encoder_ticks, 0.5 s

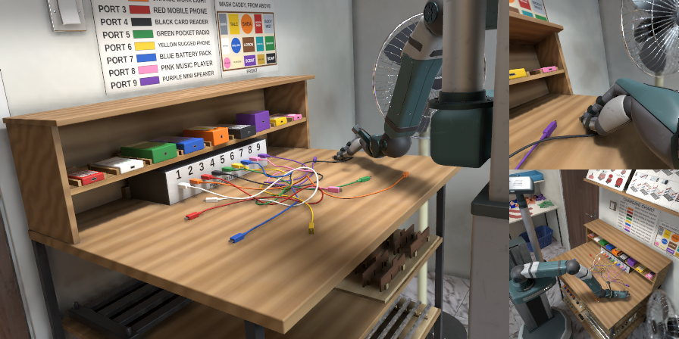R joints -55 78 76 -48 57, 465 638 797, -2 85 -53, 95 18 26, 0, tips 16 34 124, 22 44 123, 7 53 126. Torso joints 645. Base. Camera -736 5 1117, 75 61 -25, 61 -79 -8
1425,2931,2911,1500,2697,0,16,34,124,22,44,123,7,53,126,645,0,0,2048

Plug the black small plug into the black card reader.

1424,2932,2910,1502,2698,21,15,30,124,23,67,125,7,62,125,645,0,0,2048
